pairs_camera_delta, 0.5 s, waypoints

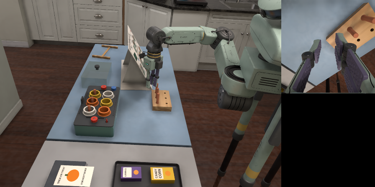R 51 -51 1090, -6 83 56, 69 -37 62, 27. Base. Camera 710, 5 -83 -55

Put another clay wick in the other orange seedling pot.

position x=+43 y=+2 z=+2 rotation rx=-0.3 ry=+0.3 rz=-0.5 | base forward=+0 left=+0 turn_left=+0.0
